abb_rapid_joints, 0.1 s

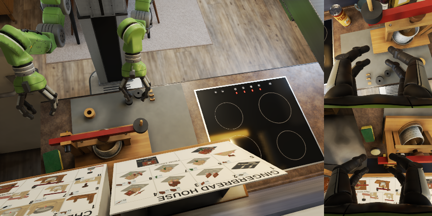R joints 10 -16 88 71 59 -137 -46, 561 -252 281, 58 2 -81, -4 100 0, 50, tips 18 -33 147, 18 33 147, -18 33 147, -18 -33 146. L joints -18 -31 90 77 34 -122 133, 535 92 238, 61 -4 -79, -18 -98 -9, 40, tips 18 30 146, 18 -27 146, -18 -27 145, -18 27 145. Torso joints 768. Base. Camera 934 41 1057, -37 16 -91, 20 97 9
T_ROB_R: MoveAbsJ [10.2,-16.4,88.2,70.8,59.3,-136.8,-46.1], vmax, fine, tool0;
T_ROB_R: g_MoveTo 50.5;
T_ROB_R: Set_thumb [18.2,-33.3,146.6];
T_ROB_R: Set_index [18.4,33.1,146.7];
T_ROB_R: Set_middle [-18.4,32.7,146.5];
T_ROB_R: Set_ring [-18.4,-33.1,146.3];
T_ROB_L: MoveAbsJ [-17.6,-31.1,90.1,76.7,33.6,-122.3,133.4], vmax, fine, tool0;
T_ROB_L: g_MoveTo 40.4;
T_ROB_L: Set_thumb [18.3,29.6,145.5];
T_ROB_L: Set_index [18.4,-26.9,145.5];
T_ROB_L: Set_middle [-18.4,-27.1,145.3];
T_ROB_L: Set_ring [-18.4,26.5,145.3];
Set_torso [768.0];
Set_base [0.0,0.0,0.0];

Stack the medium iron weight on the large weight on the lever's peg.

T_ROB_R: MoveAbsJ [10.2,-16.4,88.1,70.9,59.1,-136.7,-46.1], vmax, fine, tool0;
T_ROB_R: g_MoveTo 50.6;
T_ROB_R: Set_thumb [18.2,-33.4,146.6];
T_ROB_R: Set_index [18.4,33.0,146.7];
T_ROB_R: Set_middle [-18.4,32.9,146.4];
T_ROB_R: Set_ring [-18.4,-33.3,146.2];
T_ROB_L: MoveAbsJ [-16.4,-41.6,88.3,84.3,36.1,-121.5,129.2], vmax, fine, tool0;
T_ROB_L: g_MoveTo 49.0;
T_ROB_L: Set_thumb [18.3,32.9,146.1];
T_ROB_L: Set_index [18.4,-31.8,146.7];
T_ROB_L: Set_middle [-18.4,-32.0,146.4];
T_ROB_L: Set_ring [-18.4,33.0,146.8];
Set_base [0.0,0.1,0.0];
